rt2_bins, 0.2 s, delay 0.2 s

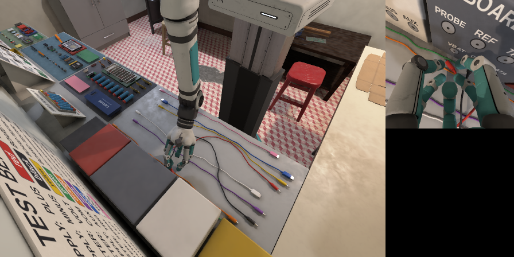R 569 121 47, 61 26 -75, -14 -90 -42, 27, tips 0 -28 147, 28 -9 147, 9 12 146, 12 -17 93, -15 -5 146. Base. Camera 717 393 669, -40 -44 -80, -72 70 -3

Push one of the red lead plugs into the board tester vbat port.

0 127 129 128 116 125 140 211 128 128 128 128 128 128 128 128 128 128 128 128 128 128 128 128 128 128
